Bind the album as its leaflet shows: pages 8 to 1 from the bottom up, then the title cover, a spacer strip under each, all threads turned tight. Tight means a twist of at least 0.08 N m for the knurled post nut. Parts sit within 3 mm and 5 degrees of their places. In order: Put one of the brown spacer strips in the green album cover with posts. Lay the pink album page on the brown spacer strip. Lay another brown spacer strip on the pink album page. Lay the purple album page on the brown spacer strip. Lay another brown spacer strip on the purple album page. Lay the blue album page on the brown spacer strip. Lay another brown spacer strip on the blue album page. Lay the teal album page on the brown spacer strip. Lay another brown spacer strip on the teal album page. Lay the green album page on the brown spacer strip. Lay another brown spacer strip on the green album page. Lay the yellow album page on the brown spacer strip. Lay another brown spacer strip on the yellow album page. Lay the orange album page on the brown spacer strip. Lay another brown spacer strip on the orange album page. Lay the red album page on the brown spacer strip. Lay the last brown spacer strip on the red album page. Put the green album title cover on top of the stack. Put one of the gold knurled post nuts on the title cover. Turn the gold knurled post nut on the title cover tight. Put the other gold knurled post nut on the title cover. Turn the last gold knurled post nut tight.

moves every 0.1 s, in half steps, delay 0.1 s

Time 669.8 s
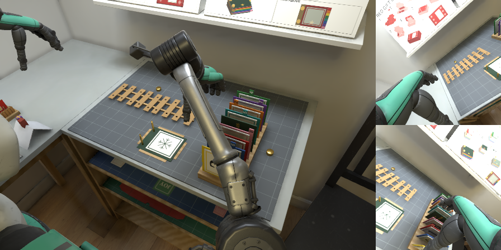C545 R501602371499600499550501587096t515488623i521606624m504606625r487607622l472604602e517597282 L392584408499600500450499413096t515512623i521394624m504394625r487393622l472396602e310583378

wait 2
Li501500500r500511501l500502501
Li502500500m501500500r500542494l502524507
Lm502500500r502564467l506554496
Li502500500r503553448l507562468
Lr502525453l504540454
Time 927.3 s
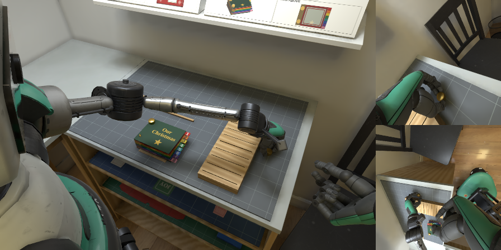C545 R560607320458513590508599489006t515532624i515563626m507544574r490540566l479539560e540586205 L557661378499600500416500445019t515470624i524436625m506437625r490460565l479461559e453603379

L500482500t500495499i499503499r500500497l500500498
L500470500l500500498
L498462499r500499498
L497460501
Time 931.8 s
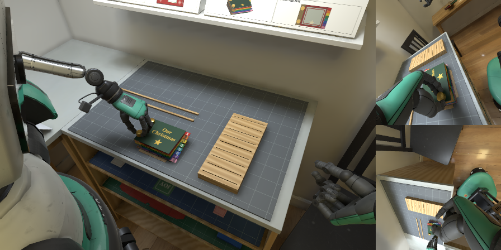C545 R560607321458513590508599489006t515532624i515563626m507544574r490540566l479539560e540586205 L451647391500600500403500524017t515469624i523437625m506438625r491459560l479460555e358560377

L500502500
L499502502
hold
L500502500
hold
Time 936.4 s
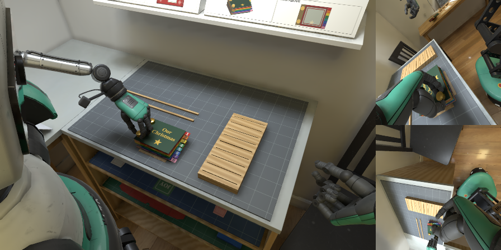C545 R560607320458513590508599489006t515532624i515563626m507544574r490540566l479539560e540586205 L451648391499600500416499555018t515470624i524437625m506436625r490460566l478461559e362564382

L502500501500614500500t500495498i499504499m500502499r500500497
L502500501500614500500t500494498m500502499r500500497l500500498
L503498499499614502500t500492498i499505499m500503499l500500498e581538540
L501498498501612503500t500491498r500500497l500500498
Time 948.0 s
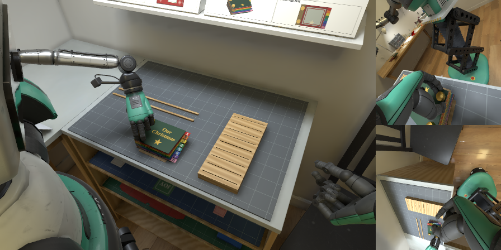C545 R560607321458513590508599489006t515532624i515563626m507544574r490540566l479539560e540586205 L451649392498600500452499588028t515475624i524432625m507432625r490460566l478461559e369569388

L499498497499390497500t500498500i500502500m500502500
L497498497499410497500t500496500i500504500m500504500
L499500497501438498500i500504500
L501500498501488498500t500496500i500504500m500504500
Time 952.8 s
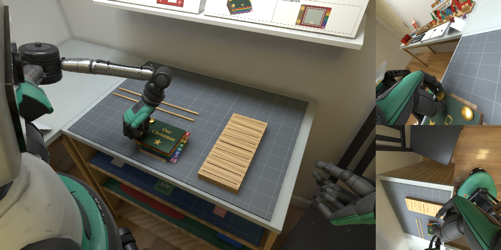C545 R560607321458513590508599489006t515532624i515563626m507544574r490540566l479539560e540586205 L451648391499600499592501539018t516470624i524436626m506437626r490460560l478460554e397583398

Lt500504500i500496500m500496500
Lt500503500m500496500r500500502l500500501
Lr500500503l501501503
L500500500502496501500r500500504l500501504
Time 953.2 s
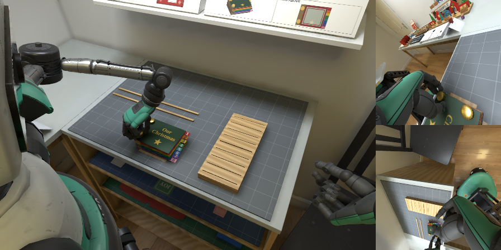C545 R560607321458513590508599489006t515532624i515563626m507544574r490540566l479539560e540586205 L451648391499600499592501539026t515474624i524432626m506433626r490460560l478460554e397584398

L500500500502478501500r500499503l500501504
L499500502500452500500r500500502l500500502
L497498501500422500500r500500502l500500502
L497498501500400500500e456476492
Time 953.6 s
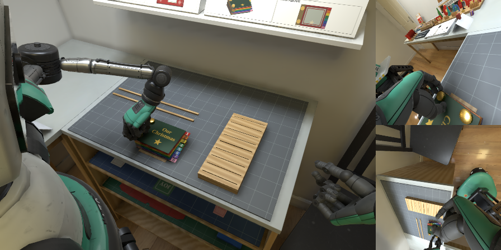C545 R560607321458513590508599489006t515532624i515563626m507544574r490540566l479539560e540586205 L451649392499600500584501554027t515474624i524431626m506432626r491459564l478461558e396583398

L497500501500390500500
L499500502500386500500
L498500499501386498500
L498498499501386498500
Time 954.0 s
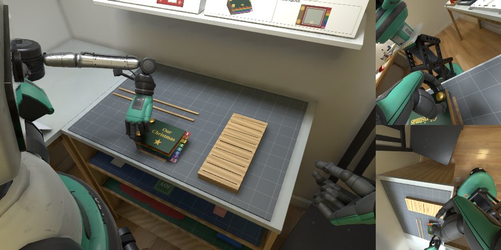C545 R560607321458513590508599489006t515532624i515563626m507544574r490540566l479539560e540586205 L451649392498600500512500599028t515474624i524431626m506432625r491460565l478461560e381577394

L498498499501386498500
L498498499501388498500
L498500499501388498500
L498500499501390498500t500497500i499505500m500503500e438452446
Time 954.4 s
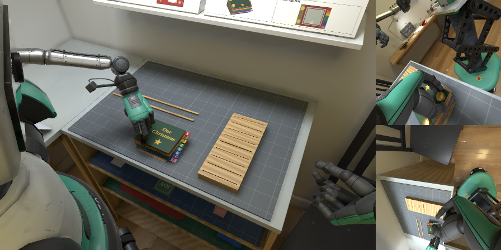C545 R560607321458513590508599489006t515532624i515563626m507544574r490540566l479539560e540586205 L451648392498600500443499582028t515474624i524431626m506432625r491460565l478461560e369569388

L499498497501410498500t500495500i499506500m500505500
L501498498501438498500m500505500
L500500500501488498500t500497499i500503499m500502499
L500500500501536498500t500494498i500504498m500503498r499500499l501500498
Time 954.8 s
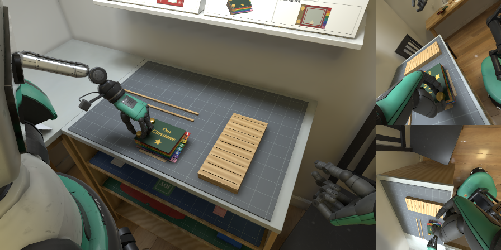C545 R560607320458513590508599489006t515532624i515563626m507544574r490540566l479539560e540586205 L451648391499600500404499529019t515470624i524436626m506436626r491460565l478461560e360560379

L502500501500576500500t500490497i499506498m500504498r500500497
L502500501500600500500l501499497
L502498501498612499500m500504499r500500497
L502498501498614499500t500490497i499506498r500500497l501500498
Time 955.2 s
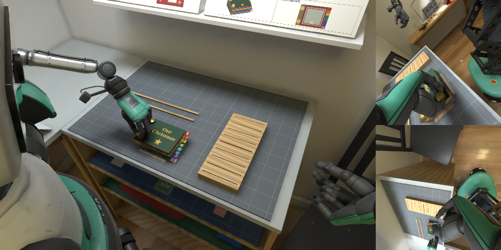C545 R560607321458513590508599489006t515532624i515563626m507544574r490540566l479539560e540586205 L451649392499600500429499570016t516468624i524438625m506437624r490460563l479461558e365566385

L503500499499614502500i499507498m500505498l500500498
L503498499499614502500r500500497l500500498
L501498498500614500500l500500498
L501498498500614500500t500489497m500504499r500499497l500499498e572530524
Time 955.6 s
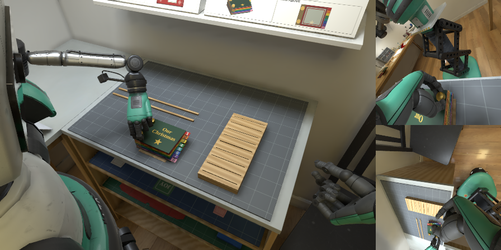C545 R560607321458513590508599489006t515532624i515563626m507544574r490540566l479539560e540586205 L451649392500600499504501600015t516468624i523438625m506438624r490460560l479460555e381577394

L501498498502614501500
L501498498502610501500t500492498i500504499m500503499l500500499
L501498498501592503500t500497499i500502499m500501499r500500501l500501500
L501498498501564503500t500501500i500499500m500499500r500501501l500501501
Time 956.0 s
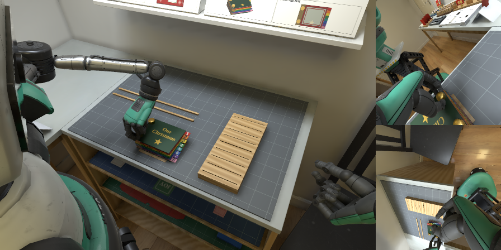C545 R560607321458513590508599489006t515532624i515563626m507544574r490540566l479539560e540586205 L451649392500600499575501566015t516468624i524438625m506438625r491459558l479459553e394582398

L500498500502514501500t500501500
L500500500502464501500t500502500i499498500m500498500
L499500502500424500500t500502500i500498500m500497500
L498500499500400500500t500503500i500497500
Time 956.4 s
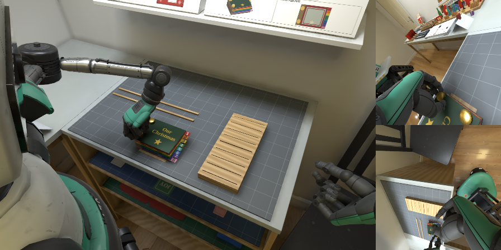C545 R560607321458513590508599489006t515532624i515563626m507544574r490540566l479539560e540586205 L451648392499600499584501554019t516470624i524436625m506436625r491460559l478460554e396583398

L497500501500388500500t500502500r500500501
L497500501500386500500t499502500i500497500m500498500r500500502l500500502
L497498501500386500500l501501503
L498498499500386500500r500500502
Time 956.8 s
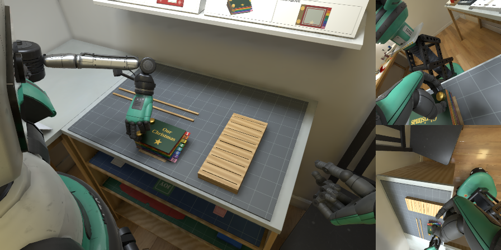C545 R560607321458513590508599489006t515532624i515563626m507544574r490540566l479539560e540586205 L451649392499600499512501599025t516473624i524433625m506433625r491460560l478460555e381577394

L498498499501386498500t500501500r500500502l501501503
L498498499503386499500m500499500
L498500499501386498500r500500502e429448447
L498500499501390498500t500499500i500503500m500502500r499500504l500499502
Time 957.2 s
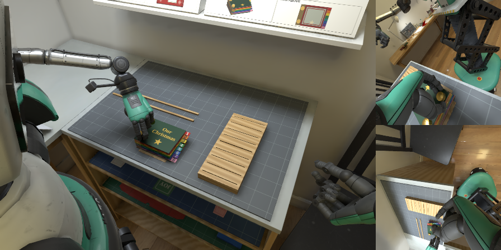C545 R560607321458513590508599489006t515532624i515563626m507544574r490540566l479539560e540586205 L451648392498600500435499576027t515474624i524432625m506432625r491460562l479462558e366566385

L499498497501410498500t500497500i500505500m500504500
L499498497501438498500
L500500500501488498500t499497500i500504500m500504500
L500500500500536500500t499497500i500502500
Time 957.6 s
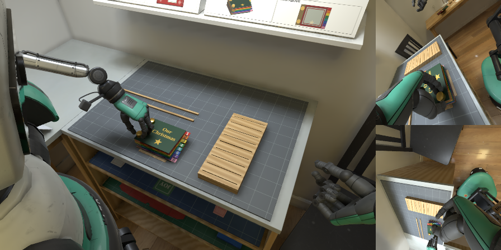C545 R560607320458513590508599489006t515532624i515563626m507544574r490540566l479539560e540587205 L451648391499600500404499529021t516471624i524436625m506435625r490460566l479461560e360560379

L502500501500576500500t499500500m500501500
L502500501498600499500t501496499i499503499m500501499r500500498l500500499
L500500500498612499500t501491497i499505498m500503498r500500497l500500497
L500500500500614500500t501490497i499506498m500504498l501500497
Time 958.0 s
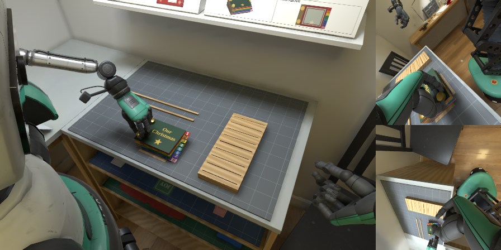C545 R560607321458513590508599489006t515532624i515563626m507544574r490540566l479539560e540587205 L451649391500600500429500570018t515470624i524437626m506437625r490460566l479461560e365566385

L500500500499614502500t501490497i499507498m500505498r500500497
L501498498499614502500m500505499r500500497l501499498e582546538
L501498498500614500500t501491498m500504499l501500498
L501498498502612501500r500500497l500500498
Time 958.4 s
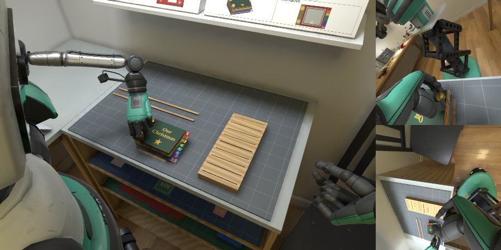C545 R560607321458513590508599489006t515532624i515563626m507544574r490540566l479539560e540586205 L451649392500600499504501600016t515469623i523438625m506438624r490460562l479460556e381577394

L501500498502612501500r500499497l500500498e564522518
L500498500502610501500t500492498i500504499m500502499r500500498
L500498500501590503500t500497500i500501500m500501500r500500501l501500500
L501498498501566503500t500501500i500499500m500499500l501500501
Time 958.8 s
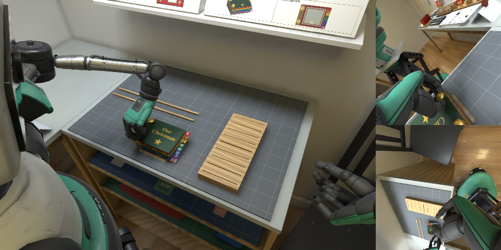C545 R560607321458513590507599489006t515532624i515563626m507544574r490540566l479539560e540586205 L451649392500600499581501558016t515469624i524438625m506438624r490460559l479460554e396583398

L501498498500536500500t500502500i500499500m500499500
L500500500i500498500m500498500l500500501
Lt500502500i500498500m500497500
Lt500502500
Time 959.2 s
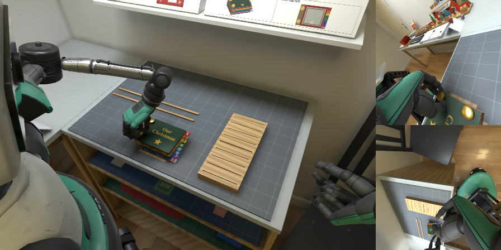C545 R560607321458513590508599489006t515532624i515563626m507544574r490540566l479539560e540586205 L451648391499600499592501539020t515471624i524436626m506437625r490460561l479460555e397583398

Li500498500m500498500r500500501
L500500500500496500500t500502500i500498500m500498500r500500502l500500502
L500500500500478500500i500498500m500498500l501501502
L500500500502452501500r500500502l501501503
L498500499500422500500r500500502l500500502
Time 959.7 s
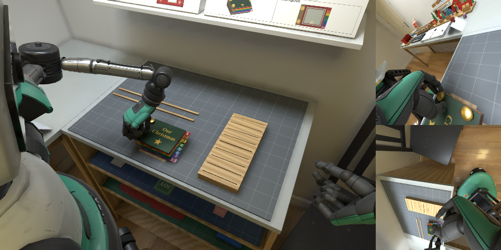C545 R560607321458513590508599489006t515532624i515563626m507544574r490540566l479539560e540586205 L451649392499600499589501545025t515473624i524433626m506433625r490460562l479461557e397583398

L497498501500400500500t500501501r500500502l500500502
L497498501500390500500r500500502
L499498502500386500500
L498500499501386498500
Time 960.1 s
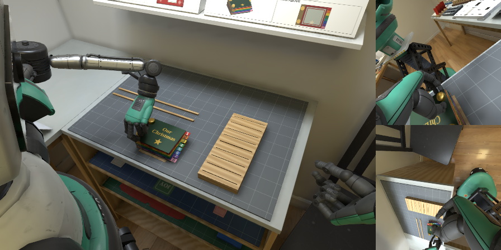C545 R560607321458513590508599489006t515532624i515563626m507544574r490540566l479539560e540586205 L451649392499600500542501591027t515475625i524432626m506432625r490460565l479461559e388581397

L498500499501386498500
L498498499501386498500
L498498499501386498500
L498500499501386498500e429446447
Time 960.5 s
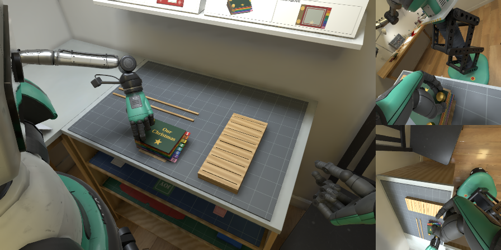C545 R560607321458513590508599489006t515532624i515563626m507544574r490540566l479539560e540586205 L451649392499600500461500592027t515475625i524432626m506432625r490460565l479461559e373571390

L498500499501390498500t500496500i500503500m500502501
L501498498499410497500t500494500i500505500m500504501
L500498500501438498500m500504500
L500500500500488500500t500496499i500502499m500501499
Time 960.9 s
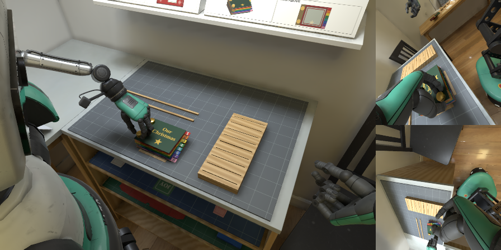C545 R560607320458513590508599489006t515532624i515563626m507544574r490540566l479539560e540587205 L451648391499600500408499539023t515472625i524435626m506434626r490460565l479461559e361561380

L500500500500536500500t501492498i499504499m500503499r500499499l500500499
L500500500500576500500t501489497i499505499m500505499r500500497l501500497
L502500501501600498500t501489497i499506499m500505499
L503498499498612499500i499506498m500505498r500500497
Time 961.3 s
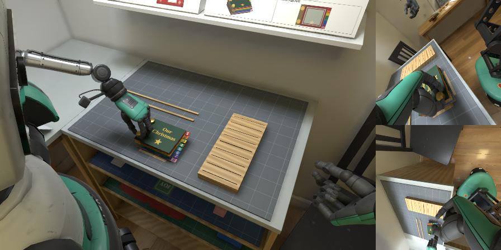C545 R560607321458513590508599489006t515532624i515563626m507544574r490540566l479539560e540587205 L451649391499600500416499554016t516468624i524437625m506437625r490460564l479461558e363563382

L503498499498614499500t499492497i499504498m500503498r500500497l501500497
L503500499499614502500t499494498i500503499m500502499
L503498499500614500500t499495499i500502500m500501500r500500497e583546539
L503498499500614500500t499492498i500504499m500502499l500499498
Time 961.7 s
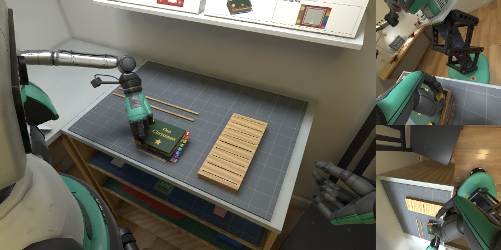C545 R560607321458513590508599489006t515532624i515563626m507544574r490540566l479539560e540586205 L451649392500600499493501600016t516468624i524437625m506437625r491460560l480461554e380577394

L501498498502616501500t499490497i499505498m500504498r500499498
L501500498501614503500t499492498i499504499
L501498498501610503500t499494498m500503499
L501498498502592501500t500498500i500501500m500501500e540508508
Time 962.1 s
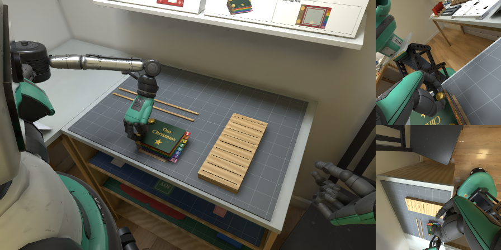C545 R560607321458513590507599489006t515532624i515563626m507544574r490540566l479539560e540586205 L451649392500600499569501573015t516468624i524437625m506437625r491460558l479460553e394583398

L501498498502564501500t500501500i500499500m500499500r500501501
L500498500500514500500t500501500i500498500m500498500
L498500499499464502500t500502500i500498500m500498500
L497500501500424500500t500502500i500498500m500497500
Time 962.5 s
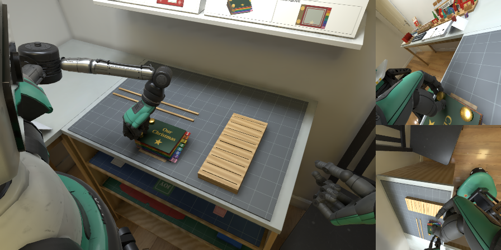C545 R560607320458513590508599489006t515532624i515563626m507544574r490540566l479539560e540586205 L451648391500600499589501545019t516469625i524436625m506436625r491460559l479460553e396583398

L499500502502400501500t500504500i500497500m500497500
L497500501500388500500
L497500501500386500500t500503500r500500502l500501502
L497498501500386500500t500502500
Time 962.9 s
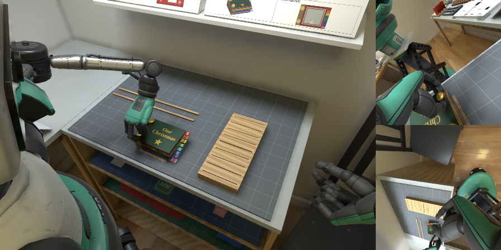C545 R560607321458513590507599489006t515532624i515563626m507544574r490540566l479539560e540586205 L451649391499600500542501591025t516473624i524433625m506433625r491461559l479460553e388581397

L498498499500386500500
L497500501501386498500r500500502l500500503
L497500501501386498500i500499500
L498498499501386498500r499500502l500500503e427446446
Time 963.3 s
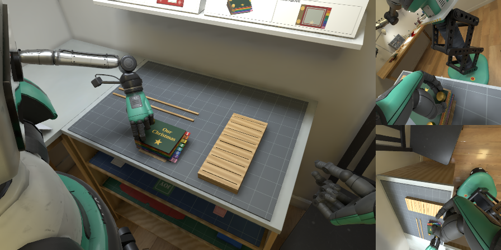C545 R560607321458513590508599489006t515532624i515563626m507544574r490540566l479539560e540586205 L451649392499600500452500588027t516475624i524433625m506432625r491461562l479461556e369568388

L498498499501388498500t499497500i500503500m500502500r499499504l500500503
L501498498501408498500t499495500i500505500m500504500
L501498498501438498500
L501500498501488498500t500499500i500501500m500500501
